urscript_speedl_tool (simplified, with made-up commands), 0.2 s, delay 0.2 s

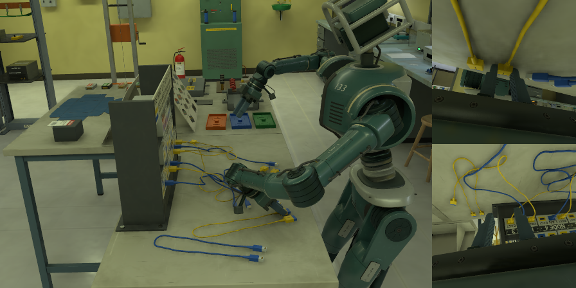R 70 559 1756, -56 82 -14, 25 1 -97, 35. L 185 739 1277, 67 71 20, -27 -1 96, 23. Base. Camera 1615, -1 37 93, 100 3 0

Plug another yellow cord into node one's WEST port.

right: speedl(in_tool([0.000, 0.000, 0.000, 0.00, 0.00, 0.00]), a=5)
right: rq_move(174)
left: speedl(in_tool([-0.090, 0.002, -0.091, -0.03, 0.00, -0.03]), a=5)
left: rq_move(254)
set_base([0.000, 0.000, 0.00])
